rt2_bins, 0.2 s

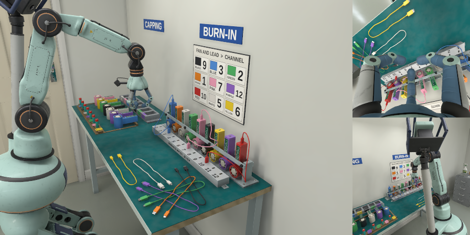R 393 -80 254, 0 0 -100, 86 51 -1, 26, tips 0 -21 133, 18 10 133, -18 11 133. Base. Camera -51 -1232 683, 45 81 -37, 87 -49 -1

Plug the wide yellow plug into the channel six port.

0 128 128 128 128 128 128 208 128 128 128 128 128 128 128 128 128 122 144 128
